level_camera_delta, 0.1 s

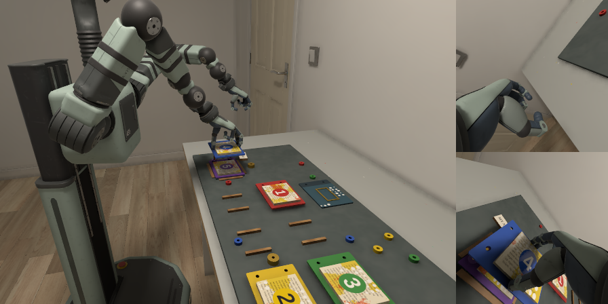R -13 364 920, 2 100 -2, 97 -1 23, 75, tips 12 -5 104, 20 82 105, 5 83 105, -9 36 47. L 51 334 1254, 0 100 0, -98 0 -19, 17, tips 14 -19 90, 14 -60 91, 6 -36 63, -8 -34 56. Base. Camera 469, -1 39 92, 100 2 0

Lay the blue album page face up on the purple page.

R500502499500500500485t500522502i499490501m500490500r500500501 L500500500500500500501t500500500i500500500m500500500r500500500 B500500500
